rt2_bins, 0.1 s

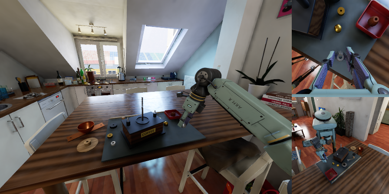R 711 -67 68, 15 24 -96, 85 -53 0, 32. Base. Head 13 19. Camera 247 21 352, 92 21 -32, 22 -97 0

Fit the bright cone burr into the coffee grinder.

0 128 128 147 128 128 128 209 128 128 128 128 128
